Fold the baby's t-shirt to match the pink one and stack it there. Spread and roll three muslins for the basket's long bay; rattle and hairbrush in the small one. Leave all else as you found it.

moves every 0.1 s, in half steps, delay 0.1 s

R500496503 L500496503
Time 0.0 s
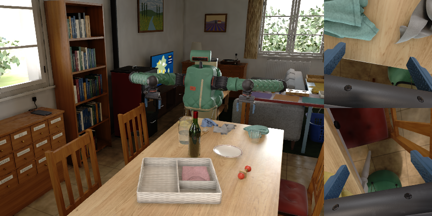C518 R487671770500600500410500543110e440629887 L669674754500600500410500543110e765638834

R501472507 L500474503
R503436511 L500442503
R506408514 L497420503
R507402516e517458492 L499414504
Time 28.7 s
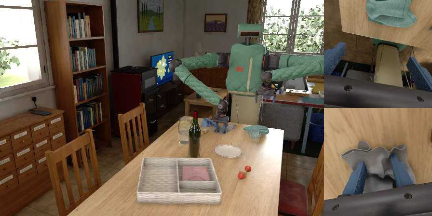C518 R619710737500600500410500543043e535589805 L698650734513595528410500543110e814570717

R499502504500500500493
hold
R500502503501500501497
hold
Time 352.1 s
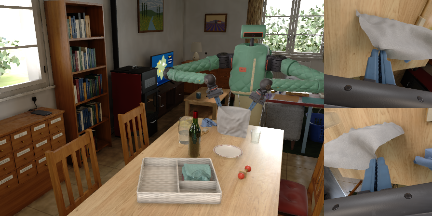C518 R617660741538591482418542538002e523613853 L666659717461590518418457539002e812611718

R520546542 L520546542
R518544541e500520514 L520544540
R518544541e501514510 L518542541
R518542541e500518514 L520544542
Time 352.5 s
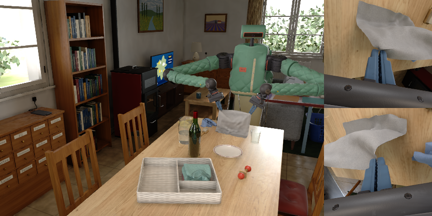C518 R621670749538591482418542538002e522617858 L670670726461590518418457539002e816615721

R518542541 L518544541
R520542540 L518542538e507514507
R518536535 L517536537e507514507
R517534537 L518534535
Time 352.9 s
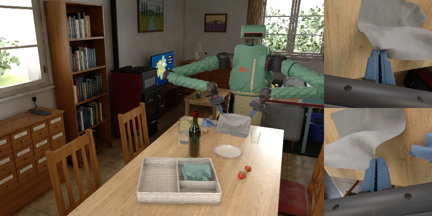C518 R625679757538591482418542538002e522621862 L673679734461590518418457539002e820619723

R516534535 L516534535
R514534534 L516534535
R516536535 L517536537
R516534535 L517534534
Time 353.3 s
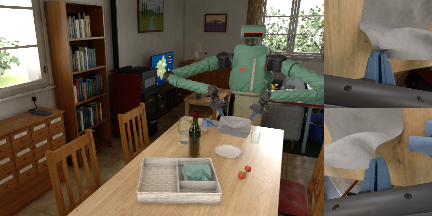C518 R628687764538591482418542538002e522624866 L677687742461590518418457539002e823623726

R517536537 L517534534
R517534534 L516534535
R517534534 L517534537
R518530535e501512507 L517530534e504512507
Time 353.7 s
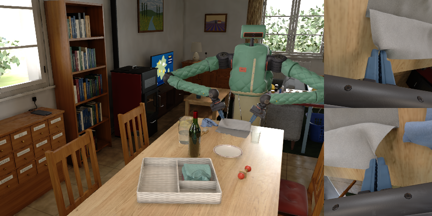C518 R631695772538591482418542539002e522628870 L680695749461590518418457539002e825627729

R518526538 L517526537
R517522537 L517522537
R516522535 L517522537
R517524537 L517524537
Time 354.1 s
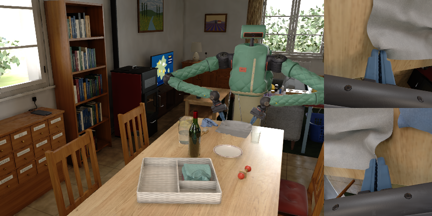C518 R635701779538591482418542538002e522631873 L684701756461590518418457539002e828629731

R517524537 L516522535
R513516530 L514516528
R510508521 L510510521
R508506517 L508508517
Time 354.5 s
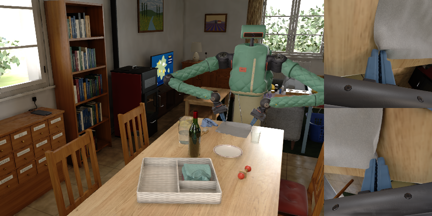C518 R638706786538591482418542538002e523634876 L687706763461590518418457539002e830633733

R508508517 L508508520
R508508520 L508508520
R508506517 L508506517
R506504511 L506502511
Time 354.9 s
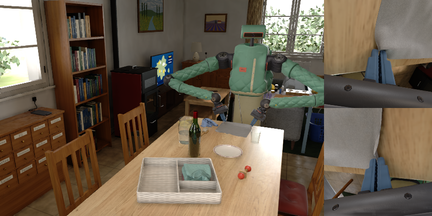C518 R639707789538591482418542538002e523635878 L688707766461590518418457539002e831634735

R503500506
hold
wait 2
R500498503500500500510 L501498501500500500506
R500498503500500500509 L504498501500500500509
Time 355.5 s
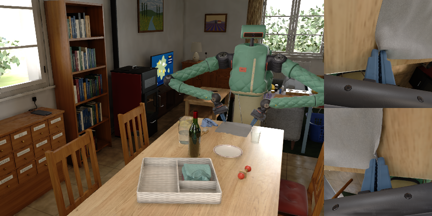C518 R640708790538591482418542538002e523636879 L689708767461590518418457539002e831634735

R499498501
R499498501500500500505 L503498500500500500514
hold
R500498503 L501498501
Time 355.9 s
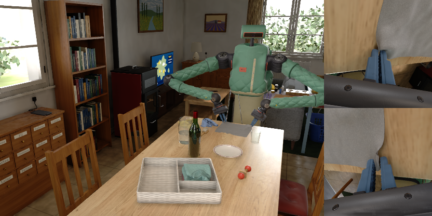C518 R639708790538591482418542539011e523636879 L689708767461590518418457539002e832634735

hold
R500498503 L501498501
R499496501 L503496500
R497494503 L503494500
R497492503 L504492501e494490494
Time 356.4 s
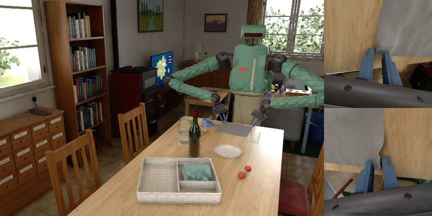C518 R639708790538591482418542539016e523635879 L689708767461590518418457539016e832634735

R500490503 L504492501
R499486504500500503500 L504486501497500497500
R496482507503500506500 L506480500497500494500
R494478506504500507500 L507478499496500493500
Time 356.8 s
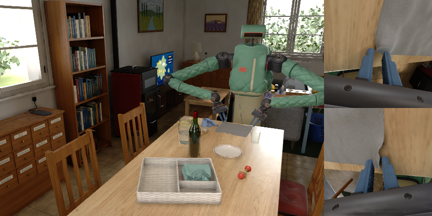C518 R639706791537591482418541539016e523634880 L690707766462591517418458539016e832632735

R496478504504500507500e497486480 L508478500496500493500
R494478506503500508500 L507478501497500492500
R496478507501500507500 L507480501499500493500
R499486504501500504500 L504486501
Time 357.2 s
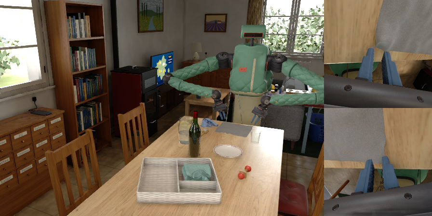C518 R637702792532593485415536540016e522632877 L692702766467593515416464540016e831630733

L501492501499500499500
hold
hold
hold
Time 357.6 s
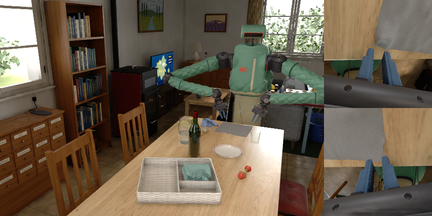C518 R637700792531594485415534540016e522631877 L692701766469594515415466540016e831629733

hold
R501498501500498500500 L500498503500502500500
R503496503500496500500 L500498503500504500500
R503496503500492503500 L499496504497508500500
R504494501499486504500 L497494506496514499500
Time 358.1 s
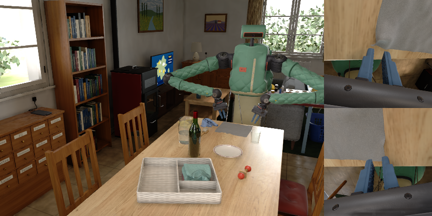C518 R637700792531594486414534539016e522631876 L692701766469594515416466541016e830629733

R507494501499480504500 L497494506496518499500
R507494501499478504503 L496494507496522499503
R508492503497474506500 L494492508493528499500
R510490501496470507500 L494490508492530497500
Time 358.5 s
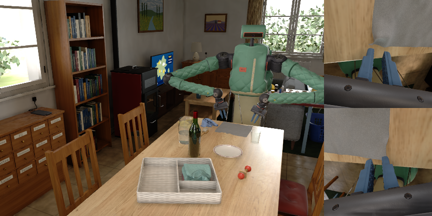C518 R638700792530595489409532527016e522630873 L691700767472595516421468553016e828629731

R510490501497466508500 L493490510492532497500
R510492501497466508500e504490459 L493492510493534496500e465490476
R510492501497466508500 L493492510493534496500e462488476
R510492501497468508500 L492492508492532497500e465490479
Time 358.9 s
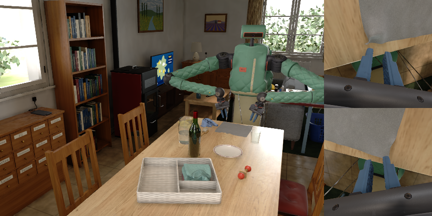C518 R640698792527596493404527507019e523629866 L690699769477596516433472569019e822628727

R511492503497468508503 L493492510492532497503
R511494503497466508500 L493494510492534497500
R510494501497466508500 L493494510492534497500
R508496500499468507500 L494494508492532497500
